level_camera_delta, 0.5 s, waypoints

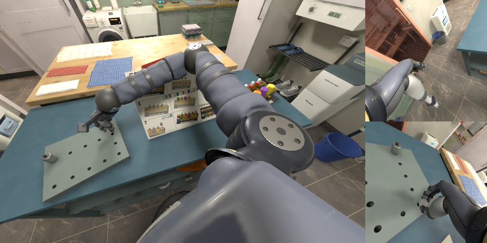R -331 455 306, 0 100 0, -93 0 36, 15, tips 15 32 124, 24 62 126, 6 62 125, -10 40 61, -21 40 55. L -568 285 -298, 0 100 0, 96 0 -27, 96, tips 15 12 123, 21 -106 124, 4 -106 125, -13 -107 122, -28 -104 102. Base. Head -45 52. Camera 524, 0 79 61, 100 0 0

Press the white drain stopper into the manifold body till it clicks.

R580420500500499500485t502518493i498491497m500492496r500501496l500500498 L500500500500501500500 B500500500
